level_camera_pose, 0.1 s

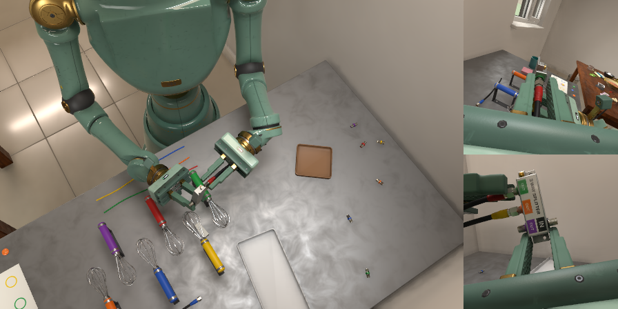R -97 1107 354, 75 -30 -59, -65 -18 -74, 25. L -59 1040 384, -70 2 -72, -71 -15 69, 18. Base. Camera 1337, 0 92 40, 100 0 0
R476777338575470441435482426025 L485760346430502428429485569018 B500500500

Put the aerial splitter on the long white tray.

R476777338575470441435483426000 L486760345423499436449440561018
